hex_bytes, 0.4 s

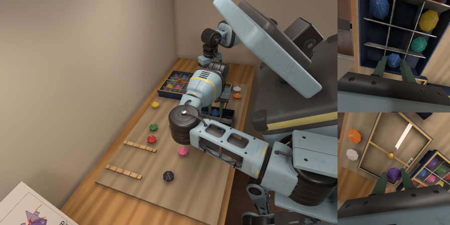R 161 584 948, 0 100 0, -92 0 -39, 38. L 161 638 737, 1 100 0, -93 1 37, 38. Base. Camera 693, -6 65 76, 100 9 0

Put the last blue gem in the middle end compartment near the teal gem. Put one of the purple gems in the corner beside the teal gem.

800800800800800800AA38008007E38008008008E4800800800
